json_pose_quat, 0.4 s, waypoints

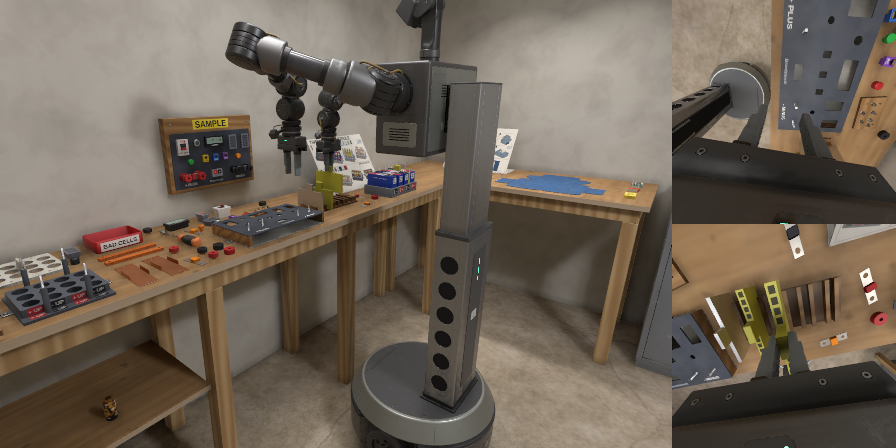R 537 -72 1021, 0 0 -100, -4 -100 0, 13. L 401 281 1072, 0 0 -100, 98 -18 0, 46. Base. Camera -596 1266 1321, 60 -74 -30, -77 -63 0
{"right": {"position": [0.537, -0.072, 1.021], "rotation": [0.000, -1.000, 0.021, -0.002], "gripper": 0.013}, "left": {"position": [0.401, 0.281, 1.072], "rotation": [0.001, -0.768, -0.641, 0.001], "gripper": 0.046}, "base": [0.000, 0.000, 0.000]}

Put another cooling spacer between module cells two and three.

{"right": {"position": [0.525, -0.150, 1.089], "rotation": [0.000, -1.000, 0.021, -0.001], "gripper": 0.000}}
